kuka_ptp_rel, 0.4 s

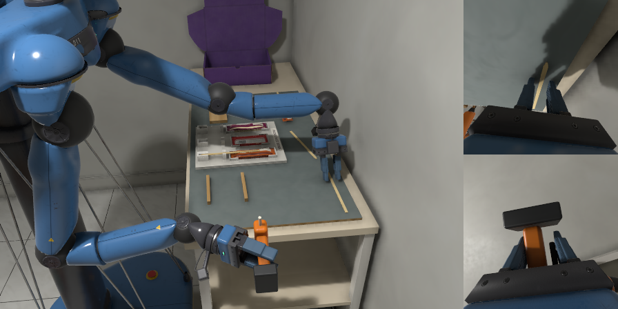R joints -1 -24 124 -69 -36 -12, 476 -333 78, 84 -54 -5, 7 20 -98, 51. L joints -9 57 36 23 -87 -82, 725 24 26, 4 -40 -91, 100 -1 5, 27. Torso joints 510. Base. Camera 366 -930 772, 5 83 -55, 100 -9 -4

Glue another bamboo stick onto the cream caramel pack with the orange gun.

R: GRIP(50.4)
L: PTP_REL {A1 0.00, A2 -0.05, A3 0.11, A4 0.00, A5 -0.05, A6 0.02}
L: GRIP(6.7)
